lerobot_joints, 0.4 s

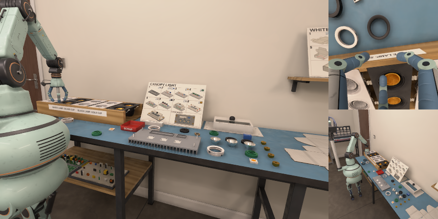R joints 65 28 107 11 42 -33, 190 -437 930, 0 -1 -100, 77 -64 1, 63, tips 0 -40 146, 34 20 147, -34 20 147. Torso joints 273. Base. Camera -854 478 1150, 28 -93 -22, -96 -29 3
{"j1.pos": 64.8, "j2.pos": 28.3, "j3.pos": 106.8, "j4.pos": 10.9, "j5.pos": 41.6, "j6.pos": -32.6, "grip.pos": 44, "thumb_x.pos": 0.0, "thumb_y.pos": -39.9, "thumb_z.pos": 146.5, "index_x.pos": 34.2, "index_y.pos": 19.7, "index_z.pos": 146.6, "middle_x.pos": -34.0, "middle_y.pos": 19.7, "middle_z.pos": 146.5, "t1.pos": 272.6, "forward.pos": 0.0, "left.pos": 0.0, "turn_left.pos": 0.0}

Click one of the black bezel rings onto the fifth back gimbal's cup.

{"j1.pos": 60.5, "j2.pos": 24.4, "j3.pos": 120.0, "j4.pos": 13.5, "j5.pos": 32.7, "j6.pos": -30.8, "grip.pos": 45, "thumb_x.pos": 0.0, "thumb_y.pos": -40.0, "thumb_z.pos": 146.4, "index_x.pos": 34.3, "index_y.pos": 19.9, "index_z.pos": 146.6, "middle_x.pos": -34.2, "middle_y.pos": 19.9, "middle_z.pos": 146.5, "t1.pos": 272.6, "forward.pos": -0.1, "left.pos": 0.0, "turn_left.pos": 0.0}
